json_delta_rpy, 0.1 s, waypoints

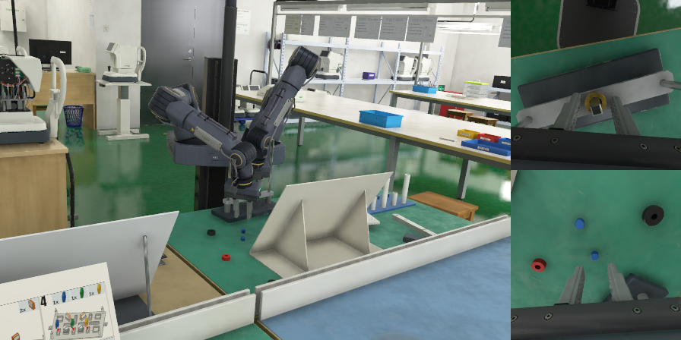R 525 -55 821, -22 13 -97, -53 -85 0, 32. L 328 24 835, -25 -2 -97, -6 100 0, 42. Base. Camera 1974 -493 1389, -92 30 -26, 29 95 7

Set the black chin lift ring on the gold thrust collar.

{"right": {"position": {"x": -0.1, "y": 0.5, "z": -0.3}}, "left": {"position": {"x": 0.0, "y": 0.0, "z": 20.0}, "rotation": {"roll": 0.2, "pitch": 0.1, "yaw": 0.8}}, "base": {"forward": 0.3, "left": -0.4, "turn_left": 0.0}}
